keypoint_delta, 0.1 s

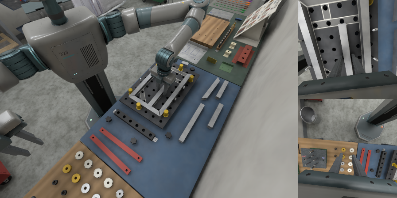R -419 498 118, 0 100 0, 63 0 77, 38. L 63 695 492, 0 100 0, 81 0 -58, 36. Base. Camera 755, -2 85 53, 100 2 0

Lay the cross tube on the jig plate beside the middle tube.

R500500500 L500491501500500499500500499 B500500500
